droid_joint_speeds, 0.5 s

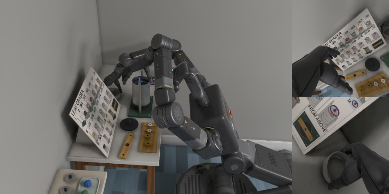R joints -23 131 53 89 113 -49 3, 675 -261 30, 0 0 -100, 88 48 0, 93, tips 16 -9 124, 21 97 125, 3 100 125, -13 97 121, -28 93 108. L joints 168 20 -71 77 99 -115 61, 477 71 350, 0 0 -100, -100 0 0, 96, tips 15 12 123, 21 -106 124, 4 -106 125, -13 -107 122, -28 -104 102. Torso joints 30. Base. Camera 343 1272 1132, 7 -81 -59, -100 -8 0

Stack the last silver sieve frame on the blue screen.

[0.22, 0.07, 0.05, -0.08, 0.10, -0.25, 0.10, 0.19, 0.000, 0.000, 0.000, 0.000, 0.000, 0.000, 0.000, 0.000, 0.000, 0.000, 0.000, 0.000, 0.000, 0.000, 0.000, 0.00, 0.00, 0.00, 0.00, 0.00, 0.00, 0.00, 0.00, 0.000, 0.000, 0.000, 0.000, 0.000, 0.000, 0.000, 0.000, 0.000, 0.000, 0.000, 0.000, 0.000, 0.000, 0.000, 0.000, 0.000, 0.000, 0.000]
